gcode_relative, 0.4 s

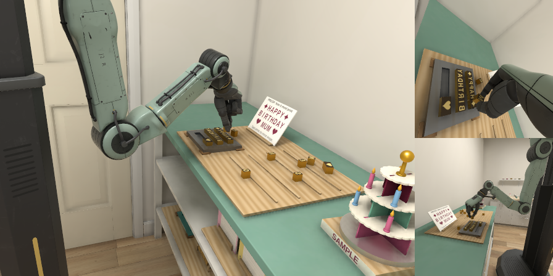R 551 -28 91, 13 -18 -97, 89 46 4, 4, tips 19 39 148, 22 69 150, 8 54 75, -13 51 67. Base. Camera -246 -674 452, 68 63 -38, 70 -71 6

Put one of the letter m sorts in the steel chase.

G91 G1 X-32.8 Y57.5 Z-5.4 A-1.2 B-0.6 C29.1 S0.0
